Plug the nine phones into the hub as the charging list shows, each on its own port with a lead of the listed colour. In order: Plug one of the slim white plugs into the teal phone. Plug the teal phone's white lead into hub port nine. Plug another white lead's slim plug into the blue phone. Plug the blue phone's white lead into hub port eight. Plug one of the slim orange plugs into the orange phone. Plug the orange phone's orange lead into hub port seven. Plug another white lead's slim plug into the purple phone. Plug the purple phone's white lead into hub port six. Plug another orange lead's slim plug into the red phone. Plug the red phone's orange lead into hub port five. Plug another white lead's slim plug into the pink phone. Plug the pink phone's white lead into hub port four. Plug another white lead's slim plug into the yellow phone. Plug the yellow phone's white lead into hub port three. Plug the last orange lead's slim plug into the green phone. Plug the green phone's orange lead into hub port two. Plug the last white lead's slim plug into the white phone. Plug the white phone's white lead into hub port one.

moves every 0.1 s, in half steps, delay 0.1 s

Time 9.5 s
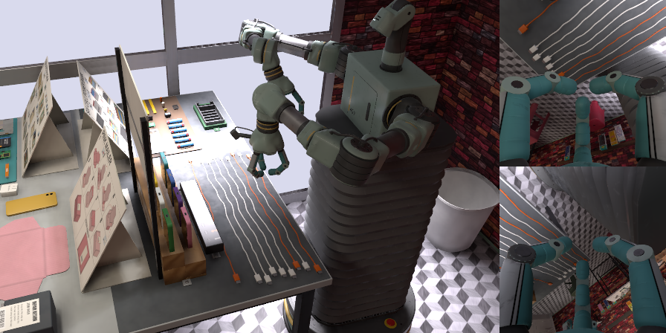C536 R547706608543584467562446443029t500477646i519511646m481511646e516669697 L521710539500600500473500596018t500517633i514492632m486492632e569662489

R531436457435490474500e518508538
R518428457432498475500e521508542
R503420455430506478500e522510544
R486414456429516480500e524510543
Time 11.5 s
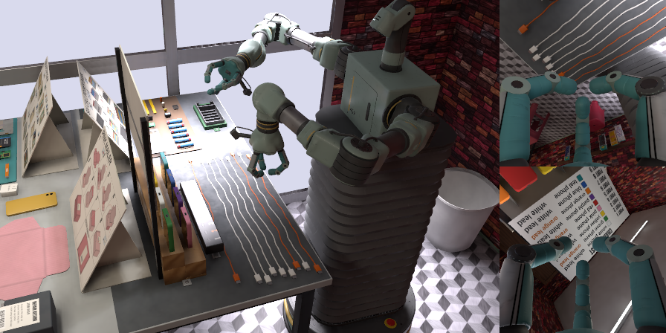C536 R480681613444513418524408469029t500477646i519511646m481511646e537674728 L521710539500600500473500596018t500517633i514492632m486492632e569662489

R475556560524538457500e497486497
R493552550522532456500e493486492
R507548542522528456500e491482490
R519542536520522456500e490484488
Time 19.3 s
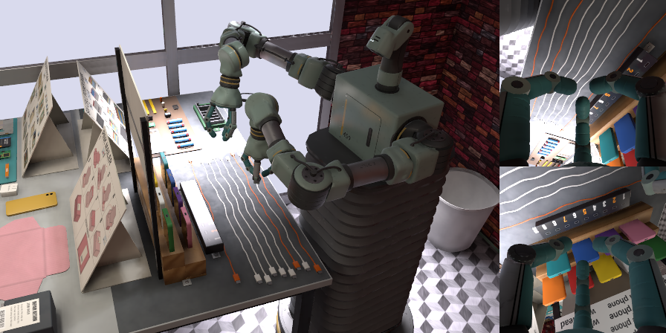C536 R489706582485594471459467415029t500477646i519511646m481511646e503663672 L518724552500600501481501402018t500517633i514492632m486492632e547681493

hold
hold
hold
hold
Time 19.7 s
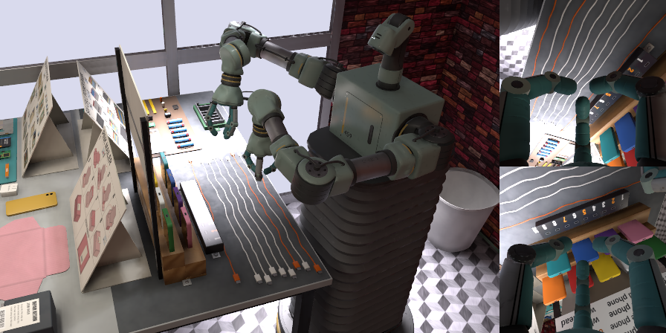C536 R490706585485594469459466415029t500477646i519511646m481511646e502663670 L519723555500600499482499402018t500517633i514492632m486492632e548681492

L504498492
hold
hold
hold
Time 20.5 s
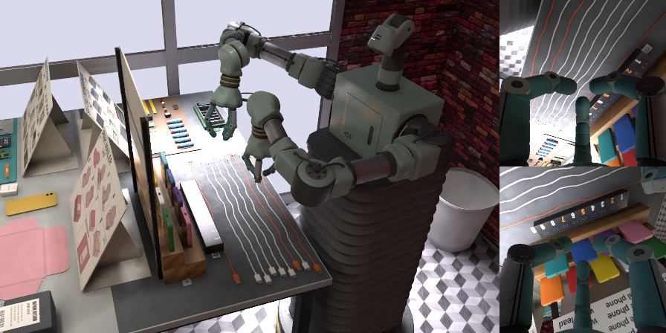C536 R489706583485594469459466415029t500477646i519511646m481511646e502663670 L518724553500600500482500402018t500517633i514492632m486492632e548681492

L498504501
L490516501
L475534499
L458554498
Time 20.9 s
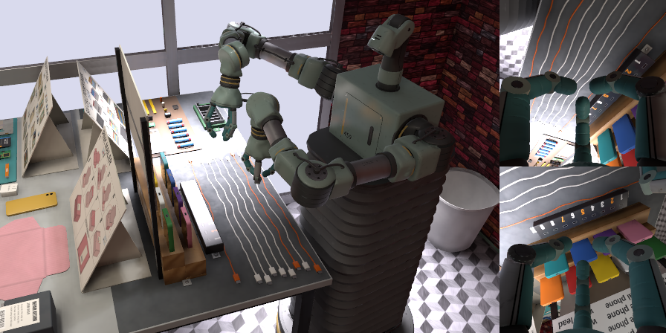C536 R489706583485594469459466415029t500477646i519511646m481511646e502663670 L517725553500600500482500402018t500517633i514492632m486492632e548682492

L439578498
L424600498
L418616500
L422622499
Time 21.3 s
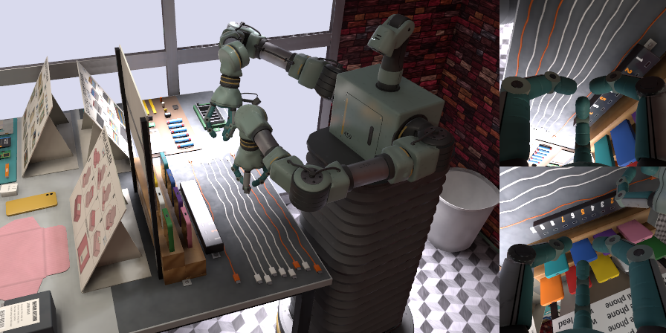C536 R489706583485594469459466415029t500477646i519511646m481511646e502663670 L507738553501600500482500402018t500517633i514492632m486492632e546690497

L441614499501500502500
L462600499
L483576499
L493554498e502526512
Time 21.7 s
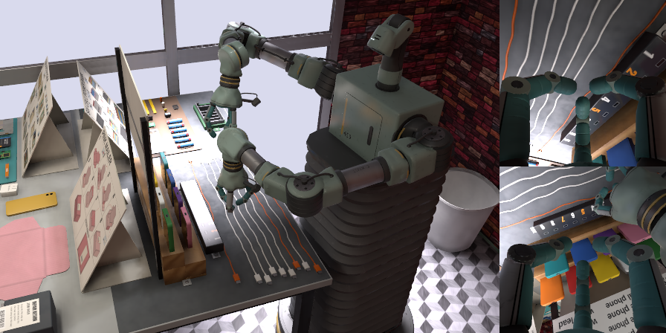C536 R489706583485594469459466415029t500477646i519511646m481511646e502663670 L498756553501600500482500402018t500517633i514492632m486492632e546700502

L499530498
hold
hold
hold
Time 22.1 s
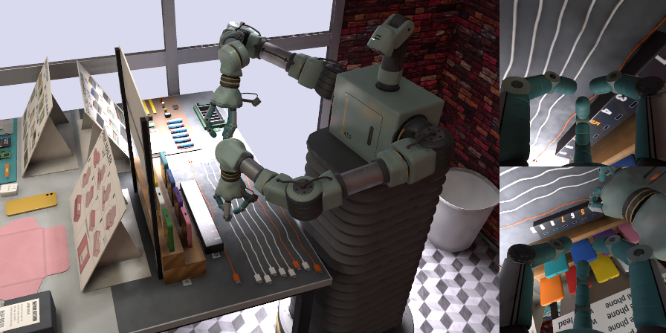C536 R489706583485594469459466415029t500477646i519511646m481511646e502663670 L497761553500600500482500402018t500517633i514492632m486492632e546701503

hold
L504504499
L504514499
L504530499
L504544499
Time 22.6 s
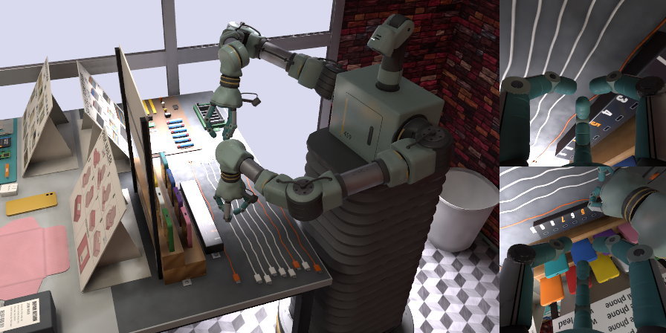C536 R489706583485594469459466415029t500477646i519511646m481511646e502663670 L497763553500600500482500402018t500517633i514492632m486492632e546703503

L502550499
L502550499
L503540501
L504530501
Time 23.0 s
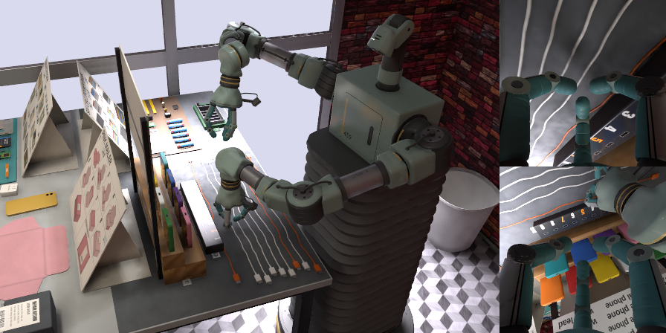C536 R489706583485594469459466415029t500477646i519511646m481511646e502663670 L497771553500600500482500402018t500517633i514492632m486492632e547708504

L504518501
L504508499
hold
Lt500496500i497502500m503502500
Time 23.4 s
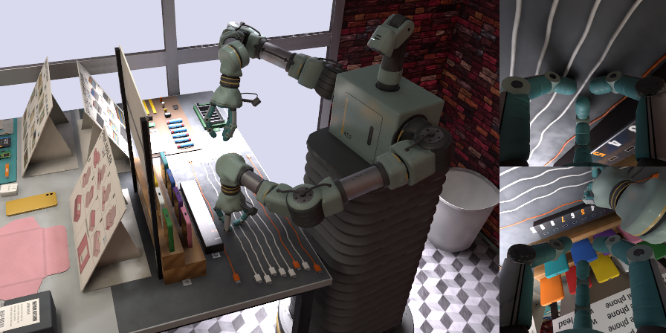C536 R489706583485594469459466415029t500477646i519511646m481511646e502663670 L497774553500600500482500402018t500517632i514492632m486492632e548709504

Lt500495500i496502500m504502500
hold
Lt500496500i496502500m504502500
Lt500496501i496502501m504502501
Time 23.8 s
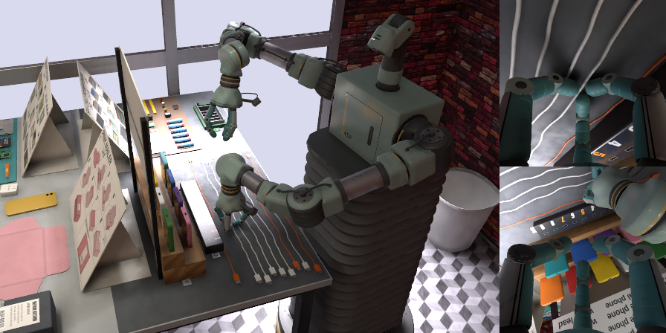C536 R489706583485594469459466415029t500477646i519511646m481511646e502663670 L497774553500600500482500402009t500512632i511494632m490494632e548709504

Lt500496501m504502501
Lt500496500i496502500m504502500
Lt500495500i496503500m504503500
Lt500495500i495503500m505503500
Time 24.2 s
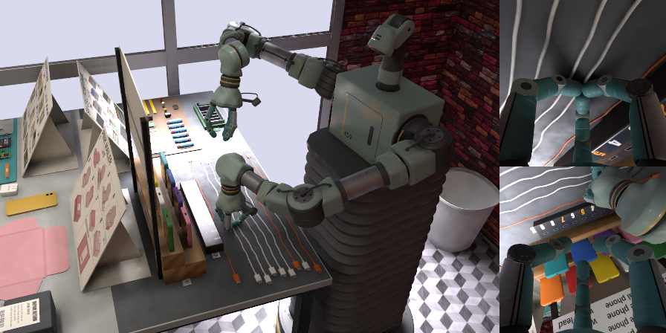C536 R489706583485594469459466415029t500477646i519511646m481511646e502663670 L497774553500600500482500402002t500508633i508495633m493496633e548709504

Lt500499499i499501499
Lt500496497i495503496m505503496
Lt500492494i490506492m509506492
Lt500489492i486507489m512508489
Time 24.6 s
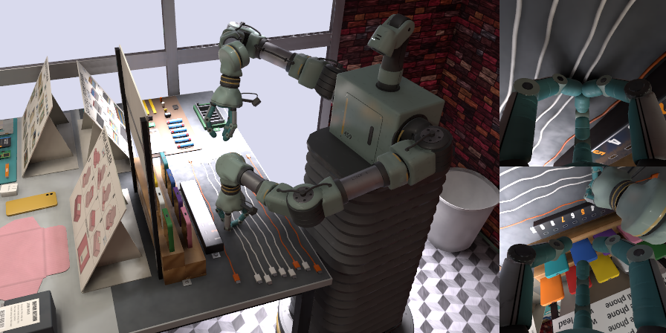C536 R489706583485594469459466415029t500477646i519511646m481511646e502663670 L497774553500600500482500402000t500507633i508496633m494496633e548709504

Lt500489493i487507490
Lt500490493
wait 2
L506492500
L508482500
L514462490501502502500
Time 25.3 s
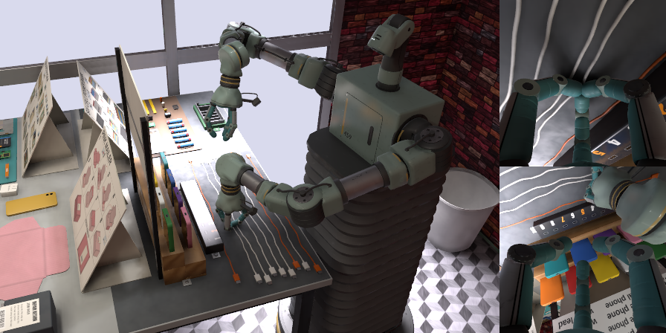C536 R489706583485594469459466415029t500477646i519511646m481511646e502663670 L497773553500600500482500402000t500507633i508496633m494496633e548709504

L520440475502502506500
L528416456503504510500
L534398441504506513500
L540380427505508515500
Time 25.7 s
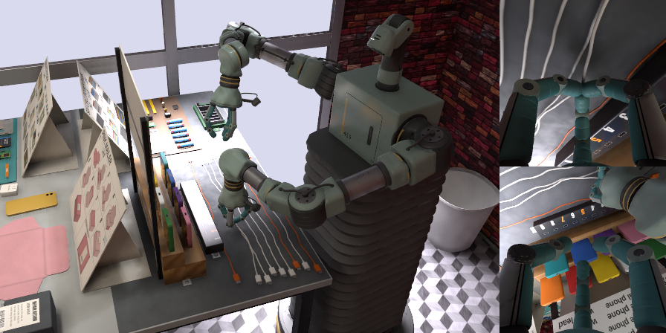C536 R489706583485594469459466415029t500477646i519511646m481511646e502663670 L500764549497600501480500402000t500507634i508496633m494496633e550703494

L544370417505510517500
L545362415505510517500
L545360415505510517500
L543360422505510517500
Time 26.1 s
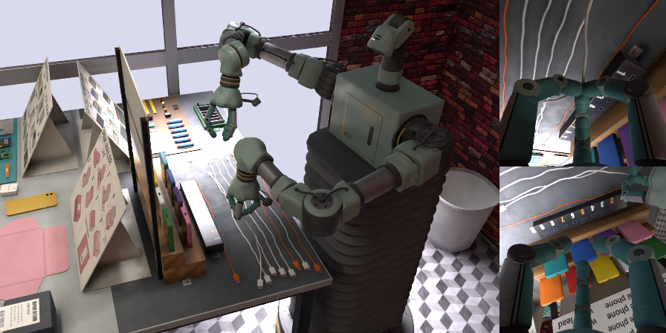C536 R489706583485594469459466415029t500477646i519511646m481511646e502663670 L505747538488599504476501403000t500507634i508496633m494496633e555695481

L538362432505508515500
L530362449505508515500e542432447
L522364464504508513500
L517364474504508513500
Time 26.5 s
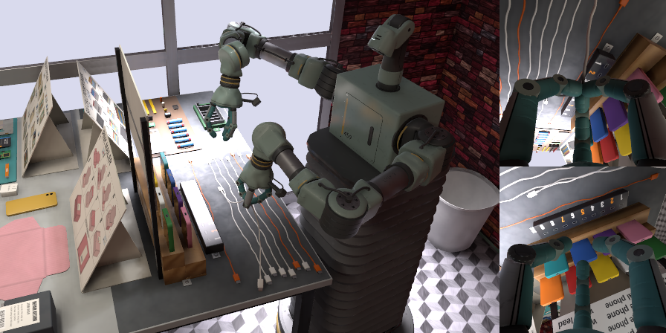C536 R489706583485594469459466415029t500477646i519511646m481511646e502663670 L511722527478597508471501404000t500507634i508496633m494496633e565680467

L513366481504506513500
L510374493504506511500
L507386502501506510500
L500398515501506510500
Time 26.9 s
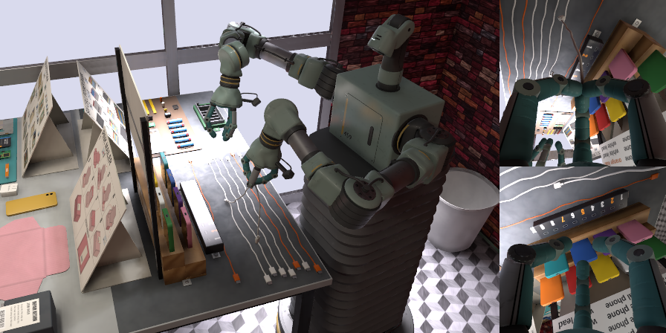C536 R489706583485594469459466415029t500477646i519511646m481511646e502663670 L512702524472595511467501406000t500507634i508496633m494496633e568668465

L495406525501506510500
L492410530503504510500
L490410530500504508500
R508498493500502500500 L489408526501504510500
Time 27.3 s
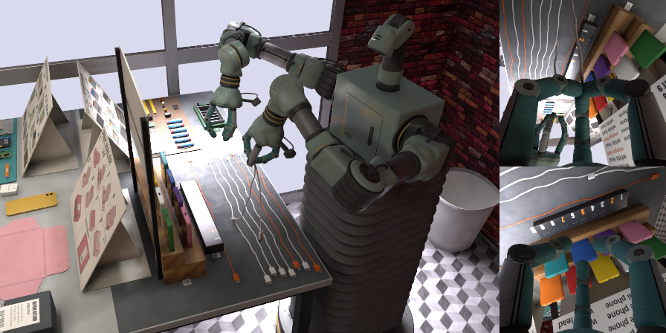C536 R489706583485594469459466415029t500477646i519511646m481511646e502663670 L511689527468594512465500406000t500507634i508496633m494496633e567661467

R513500488500504500500 L488406521501506510500
R524504476498508501500 L486400510501506510500
R535510464499514503500 L484394503501506510500
R547524450499522503500 L482390497502506512500
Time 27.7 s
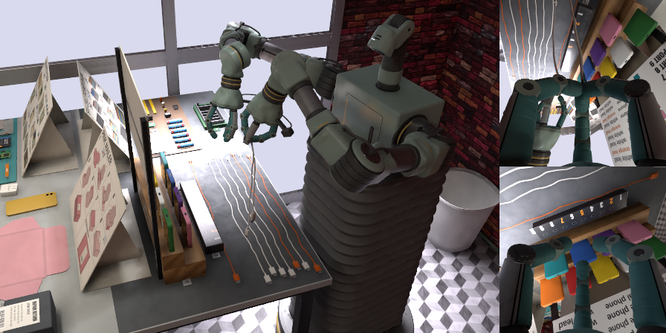C536 R490706582485594469458466416029t500477646i519511646m481511646e501662669 L508674531464592513462498407000t500507634i507496633m494496633e566651472

R553536442499528503500 L481390493502506512500
R554554437498532501500 L482396491504504511500
R549568441496534501500 L482406491503504510500
R540580448496534501500 L487426493
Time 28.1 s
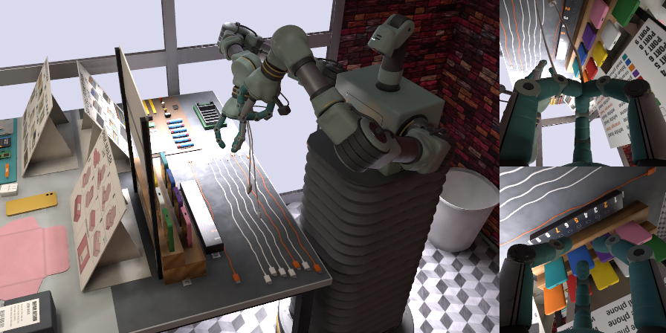C536 R497712573480594471447465423029t500477646i519511646m481511646e497659659 L505657530459590515459497409000t500507634i507496633m494496633e568641476

R531586457497532503500 L492446496500502506500
R523582468499528503500 L497468497499502504500
R516570476499522503500
R512552484498516501500
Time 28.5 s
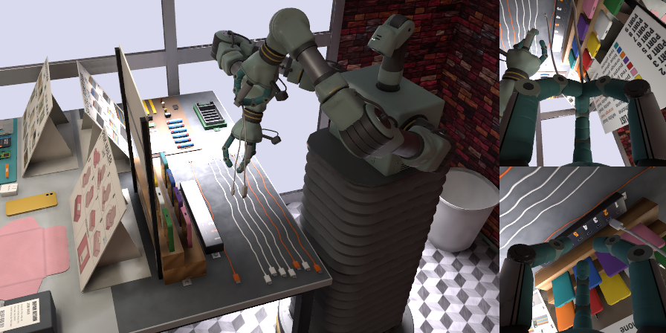C536 R502727566473593475434463435029t500477646i519511646m481511646e491663643 L502648529456588516458496409000t500507634i507496633m494496633e570635479

R508534491498510501500
R505518496498506501500
hold
hold
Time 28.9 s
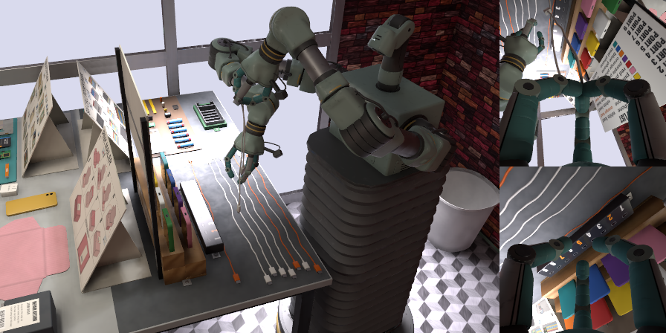C536 R503732564472593476430463439029t500477646i519511646m481511646e490666641 L502647529456588517458496409000t500507634i507496633m494496633e570635479

hold
R504498499
hold
hold
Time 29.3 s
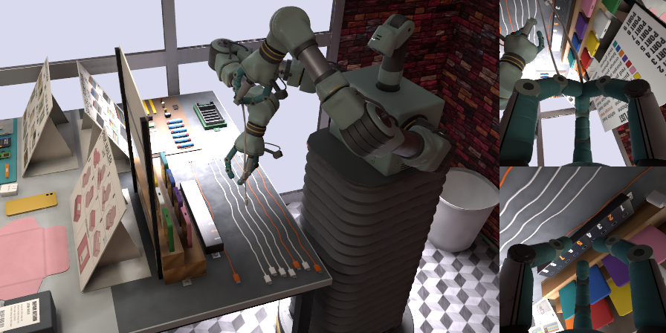C536 R503733564471593476430462440029t500477646i519511646m481511646e490666640 L502647529456588517458496409000t500507634i507496633m494496633e570635479

hold
hold
hold
hold
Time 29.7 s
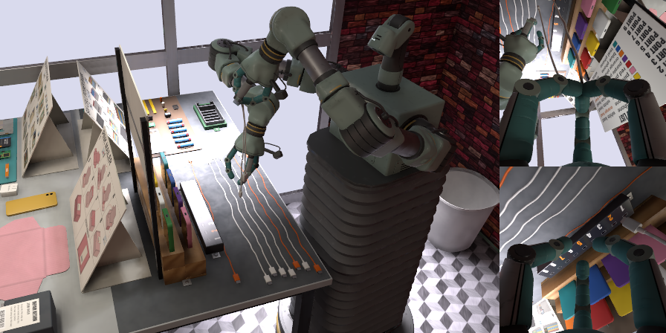C536 R503733564472593476430462440029t500477646i519511646m481511646e490666640 L502647529456588517458496409000t500507634i507496633m494496633e570635479

hold
hold
hold
hold
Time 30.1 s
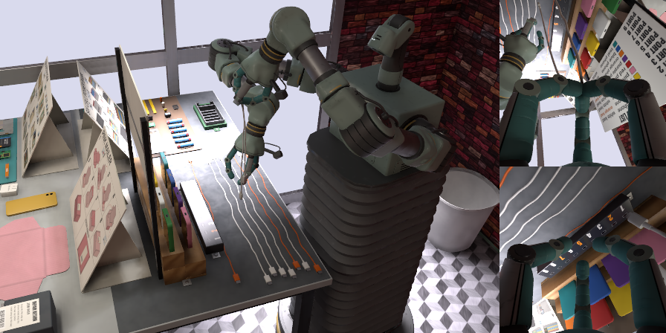C536 R503733564472593476430462439029t500477646i519511646m481511646e490666640 L502647529456588517458496409000t500507634i507496633m494496633e570635479

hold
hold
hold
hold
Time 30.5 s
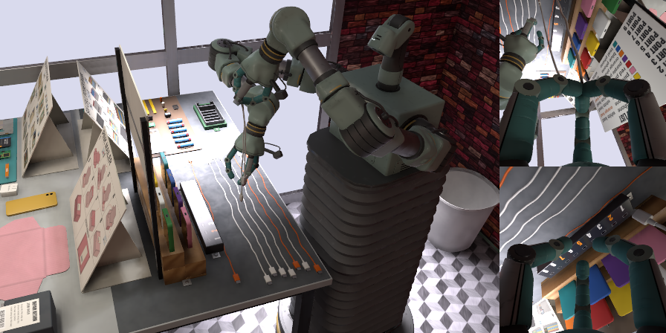C536 R503733564472593476430462440029t500477646i519511646m481511646e490666640 L502647529456588517458496409000t500507634i507496633m494496633e570635479

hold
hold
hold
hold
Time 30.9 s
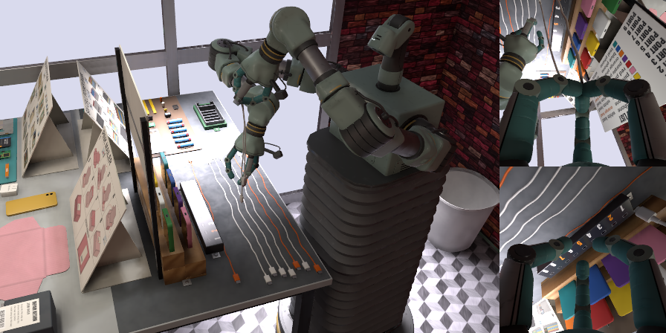C536 R503733564472593476430462440029t500477646i519511646m481511646e490666640 L502647529456588517458496409000t500507634i507496633m494496633e570635479

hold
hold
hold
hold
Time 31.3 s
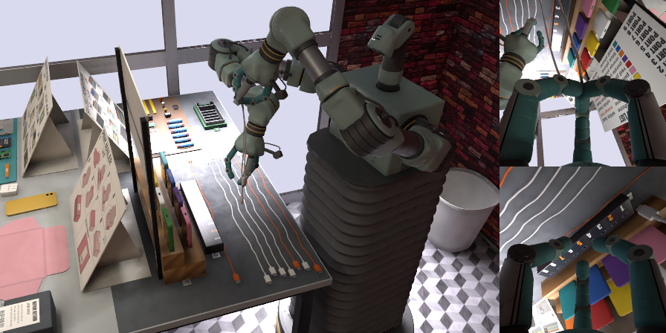C536 R503733564472593476430462440029t500477646i519511646m481511646e490666640 L502647529456588517458496409000t500507634i507496633m494496633e570635479

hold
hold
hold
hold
